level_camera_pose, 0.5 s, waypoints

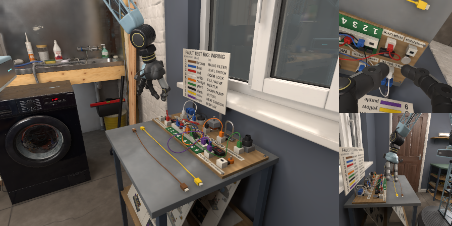R -52 278 941, 20 96 20, -72 0 70, 18, tips 0 -22 175, 30 120 162, 0 19 177, -30 124 158. Base. Camera 447, -1 36 93, 100 2 0
R487569485520596520428500570018t500500500i500500500m500500500r500500500 B500500500

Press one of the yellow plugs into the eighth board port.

R479572486508599515402505520020i500506495m500501500r500501499
